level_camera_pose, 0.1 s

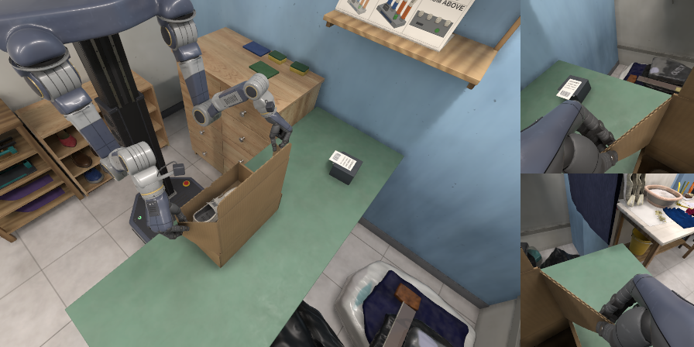R -160 708 332, 42 90 15, -1 17 -99, 0, tips 16 40 124, 21 53 126, 4 52 124, -12 46 121, -28 49 110. L 126 709 658, -9 90 -43, -98 -16 -14, 0, tips 14 -37 124, 21 -50 125, 3 -49 125, -10 -43 56, -22 -42 51. Base. Camera 1769, 7 79 60, 100 -8 0
R460677333542590515499517401000t500500500i500500500m500500500r500500500l500500500 L531677415491590457402484486000t500500500i500500500m500500500r500500500l500500500 B500500500

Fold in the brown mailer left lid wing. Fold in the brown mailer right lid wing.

R461678338545588511484520403000t502525488i498480491m500494497 L526678413495589454406480472000t503473488i499515493m502511493
